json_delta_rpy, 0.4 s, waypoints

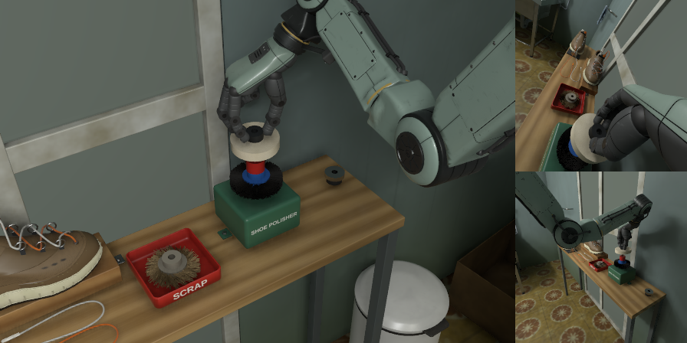R 639 14 227, 0 0 -100, 41 91 0, 25, tips 20 33 149, 31 77 150, 8 78 149, -13 52 67. Camera -111 525 827, 65 -45 -61, -58 -82 -2

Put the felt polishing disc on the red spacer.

{"arm": {"position": {"x": 0.0, "y": -0.4, "z": -29.4}, "rotation": {"roll": 0.0, "pitch": -0.1, "yaw": 0.0}, "grip": 0.09, "thumb": {"thumb_x": 2.2, "thumb_y": 13.2, "thumb_z": -3.1}, "index": {"index_x": -1.2, "index_y": -7.0, "index_z": -1.8}, "middle": {"middle_x": -0.3, "middle_y": -4.8, "middle_z": -1.6}, "ring": {"ring_x": 0.0, "ring_y": 0.1, "ring_z": 0.0}}}
